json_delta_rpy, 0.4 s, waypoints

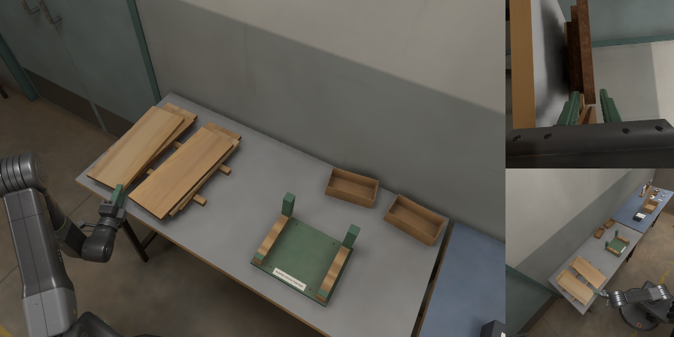R 522 317 61, 90 43 0, 0 0 100, 31. Base. Camera 160 -445 1148, 51 31 -80, 52 -86 0

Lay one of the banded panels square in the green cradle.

{"arm": {"position": {"x": 0.0, "y": 0.3, "z": 0.0}, "grip": 0.00}, "base": {"forward": 0.0, "left": 0.1, "turn_left": 0.0}}
